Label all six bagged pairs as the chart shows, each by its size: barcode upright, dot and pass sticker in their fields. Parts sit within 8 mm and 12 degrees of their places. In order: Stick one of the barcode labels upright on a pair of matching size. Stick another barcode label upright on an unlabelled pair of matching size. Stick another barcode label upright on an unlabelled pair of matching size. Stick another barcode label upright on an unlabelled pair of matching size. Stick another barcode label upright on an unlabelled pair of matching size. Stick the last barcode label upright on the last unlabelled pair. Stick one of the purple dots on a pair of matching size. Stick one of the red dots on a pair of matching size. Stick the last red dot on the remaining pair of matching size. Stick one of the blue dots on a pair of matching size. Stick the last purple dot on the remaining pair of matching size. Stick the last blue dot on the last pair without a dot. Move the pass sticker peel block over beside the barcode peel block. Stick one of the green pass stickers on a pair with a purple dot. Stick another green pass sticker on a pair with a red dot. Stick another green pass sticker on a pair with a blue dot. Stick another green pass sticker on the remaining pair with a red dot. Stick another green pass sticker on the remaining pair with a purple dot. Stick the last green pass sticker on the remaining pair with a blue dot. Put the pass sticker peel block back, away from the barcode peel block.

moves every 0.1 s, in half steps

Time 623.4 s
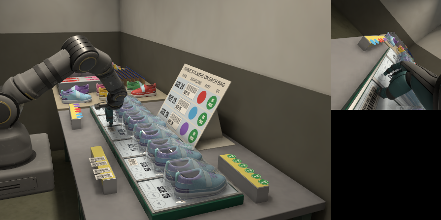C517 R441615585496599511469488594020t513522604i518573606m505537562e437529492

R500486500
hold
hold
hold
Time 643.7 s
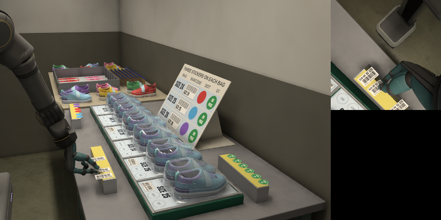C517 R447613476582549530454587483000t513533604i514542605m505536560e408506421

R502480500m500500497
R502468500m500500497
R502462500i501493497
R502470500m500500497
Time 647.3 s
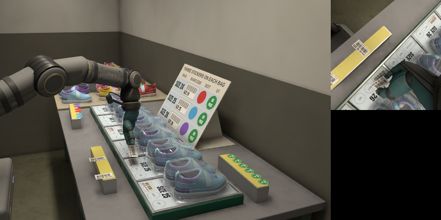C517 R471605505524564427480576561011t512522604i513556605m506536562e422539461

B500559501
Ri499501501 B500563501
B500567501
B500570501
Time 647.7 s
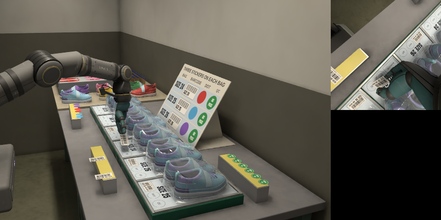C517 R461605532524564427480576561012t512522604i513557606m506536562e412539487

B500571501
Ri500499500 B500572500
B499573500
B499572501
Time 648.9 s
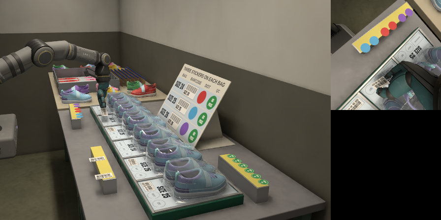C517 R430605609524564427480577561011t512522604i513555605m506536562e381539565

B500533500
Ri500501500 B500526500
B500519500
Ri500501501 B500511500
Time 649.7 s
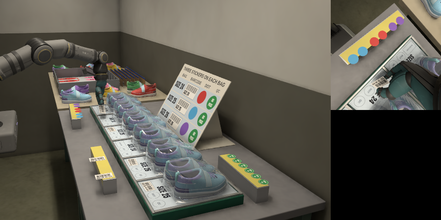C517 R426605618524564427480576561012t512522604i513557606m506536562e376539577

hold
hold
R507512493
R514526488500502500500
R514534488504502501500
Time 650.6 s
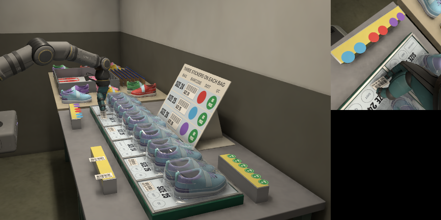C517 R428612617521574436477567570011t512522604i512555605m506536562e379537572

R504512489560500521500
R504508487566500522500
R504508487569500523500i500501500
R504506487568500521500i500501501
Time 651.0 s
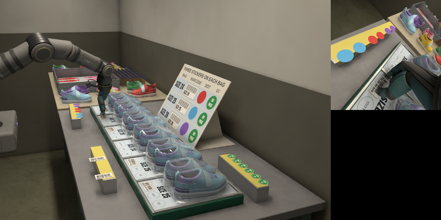C517 R428615616510594468470533590011t512522604i512556605m506536562e385532555

R504506487566500522500
R504508489558500519500
R505510491547502515500
R503506493530502509500
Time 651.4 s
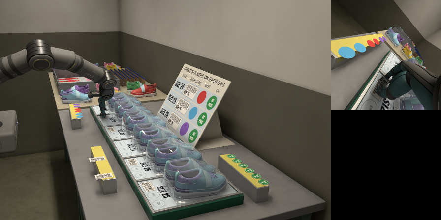C517 R428617616499600503469497595011t512523604i513556606m506536562e390538539

R504506497
hold
hold
R500506500
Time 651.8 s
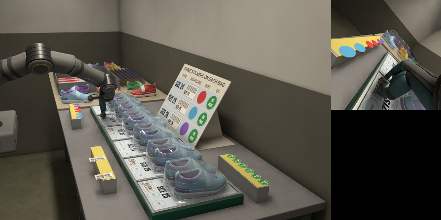C517 R428617616497600509470490595010t513523604i513556606m506536562e391540536

Rt499500500i499507500
Rt499500500i498514500
Ri498513500
hold
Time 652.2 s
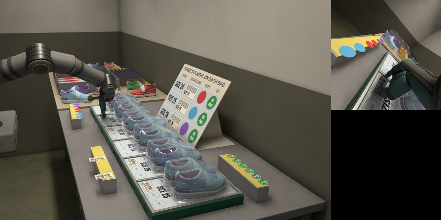C517 R428617616497600509470490595016t513523604i511568606m506536562e391540536

hold
hold
Ri500501500
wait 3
R505496505507498503500
R510488513511498504500
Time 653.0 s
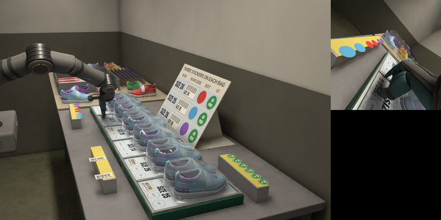C517 R428616616497599510470489595018t513523604i511571606m506536562e391540536

R507490519
R499498520506500501500i503501500
R496508515t501500500i505501500
R499512506i505501500
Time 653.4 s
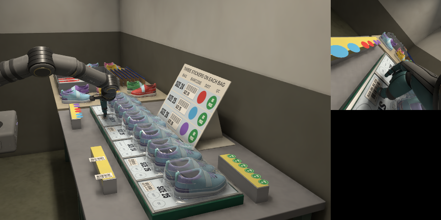C517 R429616619495599515469484594019t512523604i513572606m506536562e392543537

R500508502500500500500i504501499
hold
R497496505
R495490509
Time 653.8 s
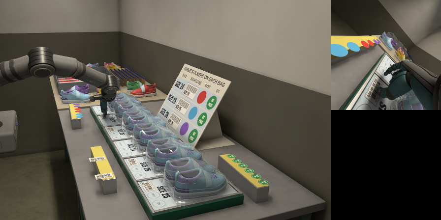C517 R429616620495599515470485594019t513523604i517573605m506536562e392543537

R493492519
R492498524
R495508517
R497512509
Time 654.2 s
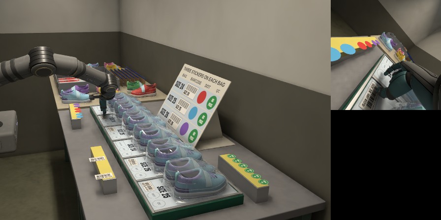C517 R428616623495599515469485594019t513523604i517573605m506536562e392543540

hold
R500504500
R500492500494500499500
R500480500489500498500
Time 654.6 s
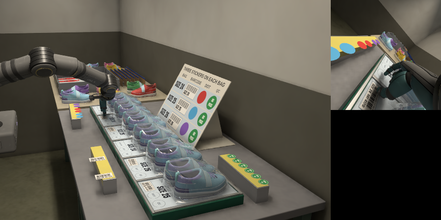C517 R428616623496599514469486594019t513523604i517573605m506536562e392543540

R500478500
hold
hold
R500498500
hold
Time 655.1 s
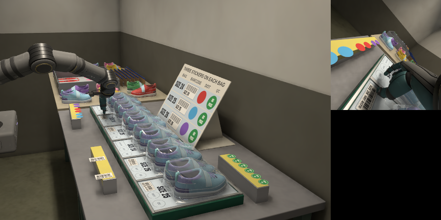C517 R428614623497599510469489595019t513523604i517573605m506536562e391540541

hold
hold
hold
R498500500
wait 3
R502488486495518497500i495496500
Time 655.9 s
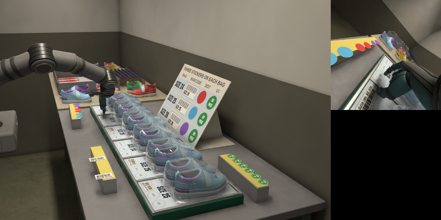C517 R427614624497599510470489595019t513523604i517573605m506536562e391540542

R503480471491538495500i495490500
R504474449485558496500i497487500
R507476432484568499500i499488500
R508478414480578501500t500503500i500497500
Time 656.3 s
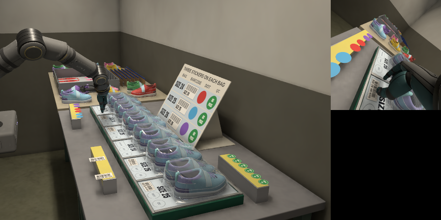C517 R428610614501600502504498600012t513523604i513559605m506536562e385527537

R512480401478586504500t501515496i502489497m500500498
R515482392479590507500t499499500i500497500m499500500
R517482390481592509500t500505498i501491498m500500499
R516484388482592511500t499492502i499503502m500500501
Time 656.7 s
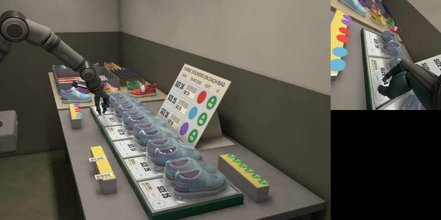C517 R431607595494599491556511582003t513529603i514552604m505536561e371512539

R516484388482592515500i499503501
R518486386484592517500
R518488386487592518500
R518490384489592520500
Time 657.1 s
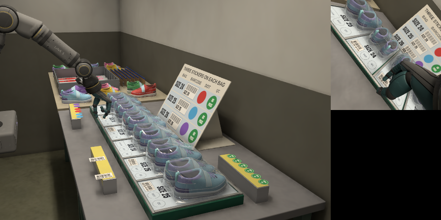C517 R433605575478597491589524539011t512523604i513556605m505536562e362507545

R518492384492592524500
R517494382496592523500
R517494382498592525500
R517494380502590524500
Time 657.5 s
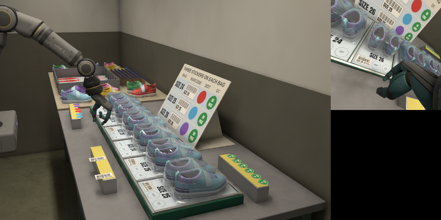C517 R435603555463593507591538485011t512523604i513556605m505536562e362507546

R515494380506590523500
R513496378509590521500
R513498378511590518500
R511498379513590518500
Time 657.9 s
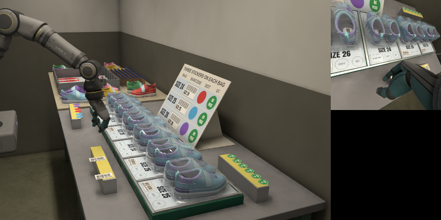C517 R438602534463586534565550443011t512523604i513556605m505536562e368510542

R509498379517592516500
R509498379518592513500
R507500379520590509500
R507500381521590507500
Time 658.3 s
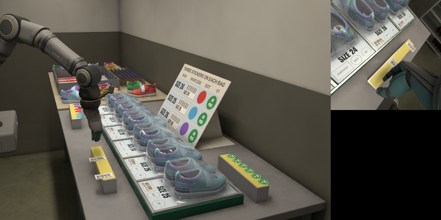C517 R440602513483578560522562425011t512523604i513556605m505536562e374515535

R505502382523590502500
R505502384524590498500
R504504386524590496500
R504504388521592493500
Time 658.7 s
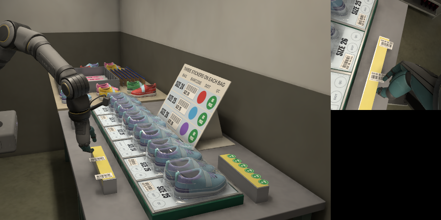C517 R442602493521568570481573434011t512523604i513556605m505536562e377520525

R504506390521592491500
R504508398520592487500
R505508406518590485500
R503510420514582484500
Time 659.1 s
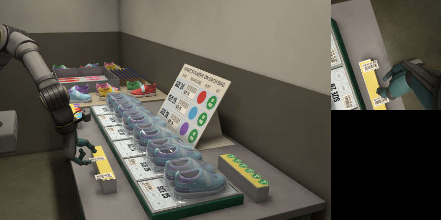C517 R444603475562558554457582461011t512523604i513556605m505536562e377523517

R506512434510572486500
R505516455508556487500
R505516471505544491500
R504512485503526493500
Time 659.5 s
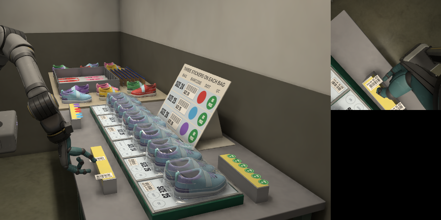C517 R445605466580550532454586481011t512523604i513556605m505536562e377523514

hold
hold
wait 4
R500500502
R501500504
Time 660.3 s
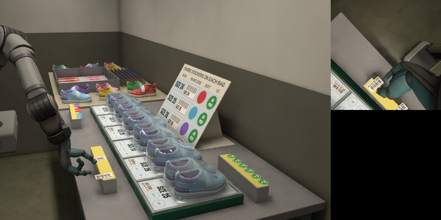C517 R446606466582549530454587482011t512523604i513556605m505536562e377523514

hold
hold
hold
R502514500500502500500
R504530501
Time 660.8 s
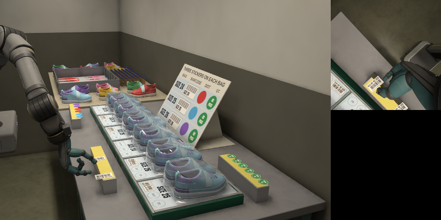C517 R446607466582549530454587482011t512523604i513556605m505536562e377523514

R509542505
R513540506
R517528507
R517514507
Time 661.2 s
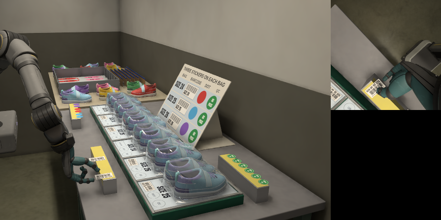C517 R448613467582549529454587483011t512523604i513556605m505536562e379527513

R517504507
R517500507
hold
hold
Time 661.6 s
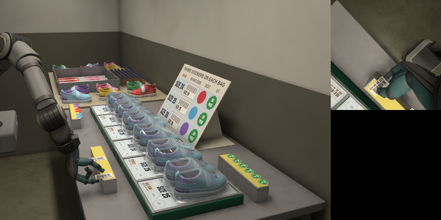C517 R451614468582549529454587483011t512523604i513556605m505536562e380528513

hold
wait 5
R500498498t500505500i500496500
R498498498
R496498499t500505500i500495500
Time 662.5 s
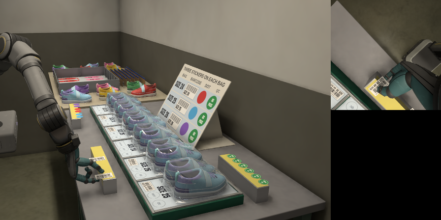C517 R450614468582549529454587483006t512527605i513553605m505536562e380528513

R496498499t500505500i500495500
R496496499t500504500i500495500
Rt500505500i501495500
Rt500505500i501495500
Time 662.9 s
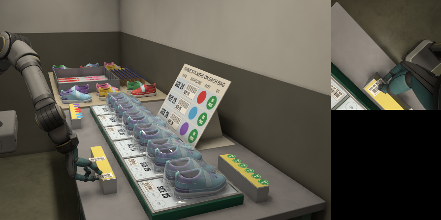C517 R450613467582549529454587483000t513532605i513548606m505536562e380528513

R498498500t500505500i501495500
Rt500503500
Rt501505498i501494498m500500499
Rt501507497i501493497m500500497
